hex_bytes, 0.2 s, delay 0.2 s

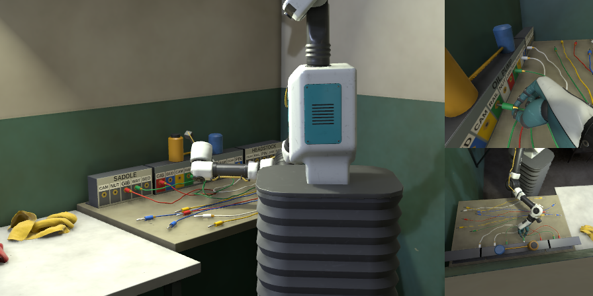R -99 572 2277, -47 72 51, 74 0 68, 0, tips 15 38 123, 17 56 124, 6 44 73, -10 40 65, -21 39 59. Base. Camera 1442, 0 20 98, 100 1 0

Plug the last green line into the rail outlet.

8307EA82D800800800FFF7F17D08237F282B8307FD8027E48018007E380980C7F0800800800
